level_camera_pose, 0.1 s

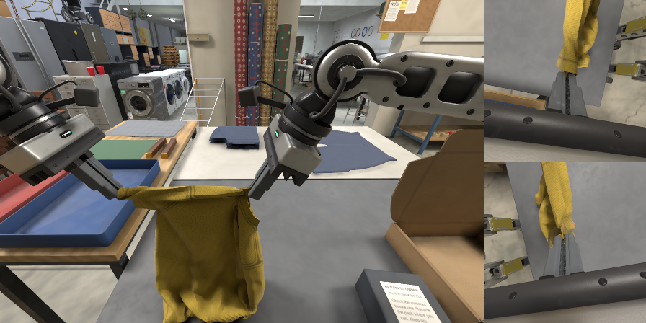R 24 208 263, -44 90 7, 0 -7 100, 4. L -226 208 263, 44 90 6, 1 7 -100, 2. Base. Head 0 30. Camera 507, 0 50 87, 100 0 0
R506552316456590507500493600004 L443552316544590506501507400002 B500500500 E500500

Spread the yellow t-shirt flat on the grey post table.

R505559324458590512501487599004 L443559324541590512501512401003
